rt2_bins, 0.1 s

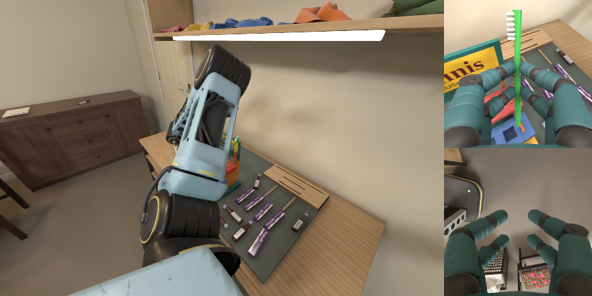R 364 -526 316, 1 -2 -100, 28 -96 2, 24, tips 19 -20 131, 19 20 131, -19 20 131, -19 -20 131. L 291 582 262, 86 -12 -50, -14 -99 -1, 1, tips 19 8 130, 19 -9 131, -19 -8 131, -19 9 130. Base. Head 70 34. Camera 82 83 646, 28 78 -56, 94 -34 0

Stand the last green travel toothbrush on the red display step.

0 128 128 128 128 128 128 200 128 128 128 128 128 128 128 128 128 128 128 128 128 133 129 128 118 138 255 128 128 128 128 128 128 128 128 128 128 128 128 128 128 128 128 128
